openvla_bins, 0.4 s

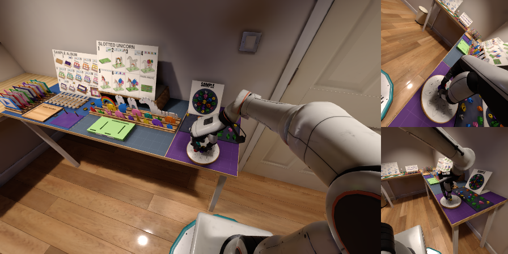R 53 100 665, -1 69 73, -99 -11 10, 7, tips 21 46 177, 23 85 179, 10 63 96, -14 59 85, -30 57 77. Camera 611, 0 -70 -71

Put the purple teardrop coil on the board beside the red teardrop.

129 132 126 129 126 127 0 128 128 128 128 128 128 128 128 128 128 128 128 128 128 128
